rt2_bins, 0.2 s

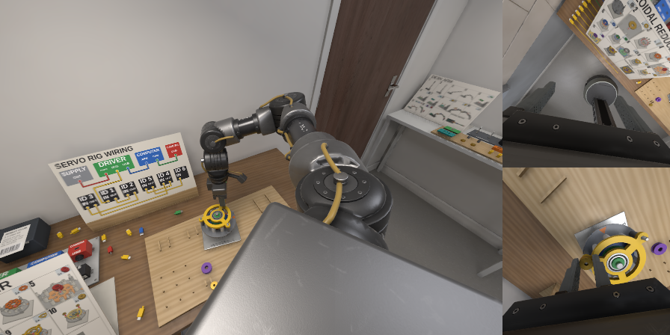R 440 -449 131, 0 0 -100, -58 82 0, 24. L 521 359 445, 0 0 -100, 0 -100 0, 110. Base. Head -60 42. Camera 92 -73 752, 37 -64 -67, -87 -50 0

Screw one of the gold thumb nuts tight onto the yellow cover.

0 128 128 128 127 128 37 225 128 128 128 128 128 128 0 128 128 128 128 128
